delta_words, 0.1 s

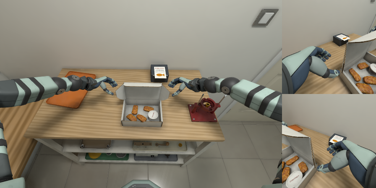R 166 543 458, -67 73 -10, -12 3 99, 56, tips 13 4 105, 18 72 106, 3 72 105, -11 73 102. L -148 544 463, 68 72 -14, -17 -3 -99, 51, tips 13 -9 105, 17 -72 105, 3 -72 105, -10 -73 102. Base. Head 0 52. Camera 701, 0 79 62, 100 0 0

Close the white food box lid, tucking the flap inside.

R left 9 down 2 away 4 tipaway 2 ccw 8 tipright 6 close 6t500505500i500497500m500497500r500497500 L right 8 down 2 away 3 tipaway 3 cw 8 tipleft 6 close 10t501490499i500505500m500503499r500503500 B500500500
